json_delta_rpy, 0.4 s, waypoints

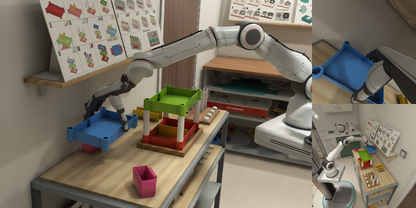R 578 654 137, 5 1 -100, 92 39 5, 136, tips 21 -19 173, 30 154 174, 6 151 177, -17 151 172, -40 145 146. Base. Camera -497 1471 667, 66 -68 -31, -71 -71 3

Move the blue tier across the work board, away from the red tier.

{"arm": {"position": {"x": -82.1, "y": 21.7, "z": -3.7}, "rotation": {"roll": -0.7, "pitch": 2.1, "yaw": -0.4}, "grip": 0.99, "thumb": {"thumb_x": -1.9, "thumb_y": 20.7, "thumb_z": 4.2}, "index": {"index_x": -0.7, "index_y": -13.4, "index_z": 4.1}, "middle": {"middle_x": 0.3, "middle_y": -10.5, "middle_z": 1.4}, "ring": {"ring_x": -0.3, "ring_y": -4.1, "ring_z": 1.2}, "little": {"little_x": 0.3, "little_y": 0.3, "little_z": 0.1}}, "base": {"forward": -0.1, "left": -0.2, "turn_left": 0.0}}
